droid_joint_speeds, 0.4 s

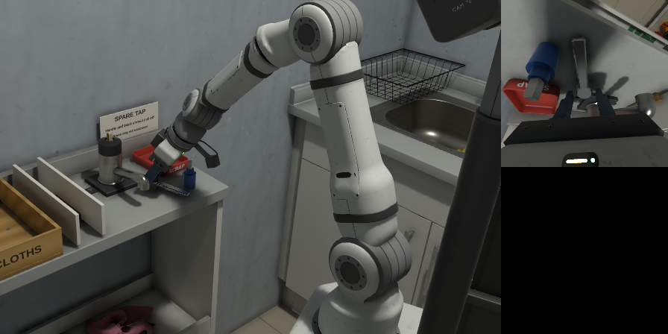R joints 20 18 117 42 20 -63, 598 -143 30, 53 5 -85, -10 99 -1, 42. Torso joints 370. Camera -69 909 724, 33 -82 -47, -91 -41 7

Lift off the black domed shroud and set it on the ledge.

[-0.11, -0.17, -0.38, -0.87, 0.44, 1.12, 0.40, 0.000]
